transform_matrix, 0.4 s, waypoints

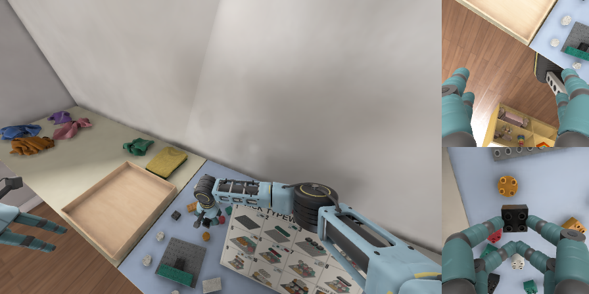R 424 40 75, 1 1 -100, 43 90 1, 24, tips 18 -21 130, 19 20 130, -19 5 126, -19 -4 126. L 273 450 338, 0 0 -100, 0 -100 0, 112, tips 19 66 131, 19 -66 131, -19 -66 131, -19 66 131. Base. Camera 136 0 738, 74 -2 -67, -3 -100 0
right matrix: -0.902 0.431 0.009 0.424 0.431 0.902 0.007 0.040 -0.005 0.011 -1.000 0.075; gripper: 0.024; thumb: 0.018 -0.021 0.130; index: 0.019 0.020 0.130; middle: -0.019 0.005 0.126; ring: -0.019 -0.004 0.126
left matrix: 1.000 0.000 0.001 0.273 0.000 -1.000 0.002 0.450 0.001 -0.002 -1.000 0.338; gripper: 0.112; thumb: 0.019 0.066 0.131; index: 0.019 -0.066 0.131; middle: -0.019 -0.066 0.131; ring: -0.019 0.066 0.131
base: 0.000 0.000 0.000

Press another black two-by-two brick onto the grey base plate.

right matrix: -0.942 0.337 0.012 0.318 0.337 0.941 0.016 0.085 -0.006 0.019 -1.000 0.066; gripper: 0.009; thumb: 0.018 0.010 0.114; index: 0.019 -0.025 0.099; middle: -0.019 -0.025 0.103; ring: -0.019 0.024 0.103
left matrix: 1.000 0.000 0.002 0.273 0.000 -1.000 0.001 0.450 0.002 -0.001 -1.000 0.338
